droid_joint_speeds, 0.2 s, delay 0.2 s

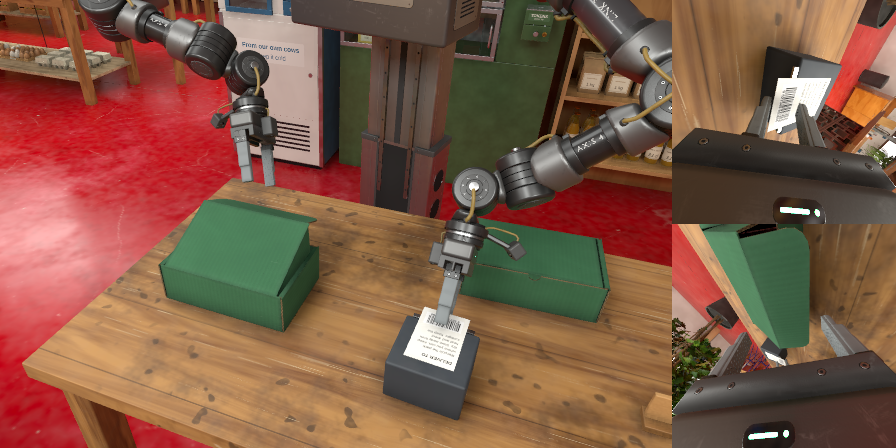R joints 67 32 -111 131 -33 -59 44, 383 -74 178, 41 43 -80, -81 -22 -54, 98. L joints 46 58 -111 114 21 -62 1, 437 352 81, 63 11 -77, 76 13 64, 35. Torso joints 905. Base. Camera 1038 535 665, -69 -45 -56, -55 83 1

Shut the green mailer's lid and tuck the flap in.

[-0.83, 0.25, 0.25, -0.24, 1.49, 0.68, -1.84, 0.11, -0.01, 0.00, 0.01, -0.02, -0.02, 0.02, 0.02, 0.68, 0.000, 0.000, 0.000, 0.00]
